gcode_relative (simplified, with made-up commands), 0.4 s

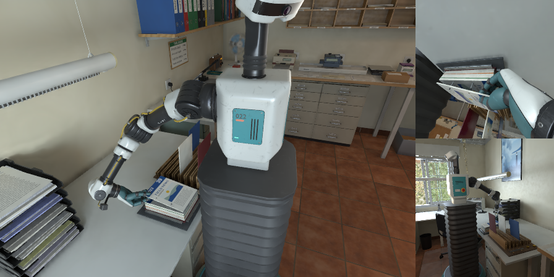R -20 -458 94, -53 85 1, -8 -4 -100, 0, tips 13 39 125, 21 51 124, 5 52 125, -12 52 122, -27 54 108. Base. Camera 648 63 864, -82 -27 -51, -29 96 -4

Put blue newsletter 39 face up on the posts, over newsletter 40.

G91 G1 X0.3 Y-0.9 Z-4.6 A-7.3 B-4.8 C1.1 S0.0
M100 (index) -0.1 0.9 0.4
